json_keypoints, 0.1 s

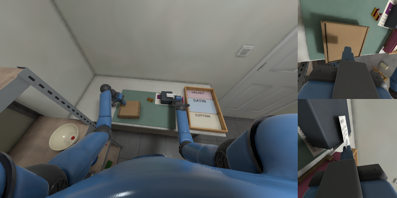R 649 -346 102, 87 -18 -47, 46 -9 88, 0. L 600 147 151, -1 -42 -91, -19 -89 42, 0. Base. Head -7 55. Camera 102 -8 895, 57 -7 -82, -12 -99 0
{"right": {"points": [545.3, -324.1, 158.0, 644.5, -345.0, 93.1, 653.7, -346.8, 110.8]}, "left": {"points": [600.9, 198.3, 259.5, 598.0, 138.6, 155.0, 601.8, 156.3, 146.6]}, "base": [0.0, 0.0, 0.000], "head": [-0.121, 0.959]}

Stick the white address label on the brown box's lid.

{"right": {"points": [545.6, -323.7, 172.3, 644.7, -344.6, 107.1, 654.1, -346.3, 125.1]}, "left": {"points": [600.7, 198.2, 259.6, 597.4, 137.1, 155.7, 601.8, 157.6, 146.1]}, "base": [0.0, 0.1, 0.000], "head": [-0.120, 0.959]}
